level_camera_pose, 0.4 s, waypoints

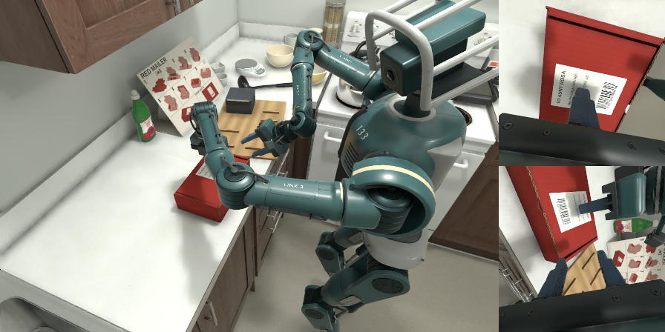R -15 635 763, -73 62 29, -57 -79 24, 49. L -144 690 739, 0 100 -1, 92 0 -38, 0. Base. Camera 788, -2 69 73, 100 3 0
R496659441427562529443421524049 L464673435500600499592500462000 B500500500

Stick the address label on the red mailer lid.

R503654451427562530443422524050 L466677434
